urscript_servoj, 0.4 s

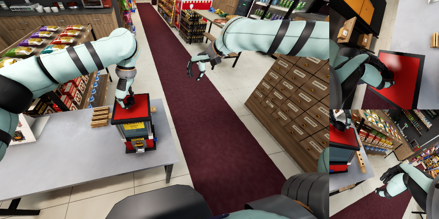R joints 102 83 -90 109 111 -57 36, 507 -234 383, 0 0 -100, 87 49 0, 22, tips 13 22 104, 18 57 105, 4 57 105. L joints 94 31 -70 79 154 -138 -96, 477 43 326, 28 -22 -93, 75 -56 36, 28, tips 16 -18 105, 17 -59 105, 3 -58 106. Torso joints 305. Base. Head -12 45. Camera 107 -18 671, 64 -15 -75, -21 -98 1
servoj([1.7888, 1.4410, -1.5766, 1.9034, 1.9359, -0.9928, 0.6280]) # right
rq_move(184) # right
set_thumb([0.013, 0.022, 0.104]) # right
set_index([0.018, 0.057, 0.105]) # right
set_middle([0.004, 0.057, 0.105]) # right
servoj([1.6394, 0.5426, -1.2190, 1.3775, 2.6904, -2.4048, -1.6707]) # left
rq_move(166) # left
set_thumb([0.016, -0.018, 0.105]) # left
set_index([0.017, -0.059, 0.105]) # left
set_middle([0.003, -0.058, 0.106]) # left
set_torso([0.305])
set_base([0.000, 0.000, 0.0000])
set_head([-0.2084, 0.7865])

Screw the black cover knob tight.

servoj([1.6422, 0.5383, -1.2198, 1.3721, 2.6938, -2.4102, -1.6761]) # left
rq_move(133) # left
set_thumb([0.015, -0.012, 0.105]) # left
set_index([0.017, -0.065, 0.105]) # left
set_middle([0.003, -0.066, 0.106]) # left
set_head([-0.2058, 0.7865])
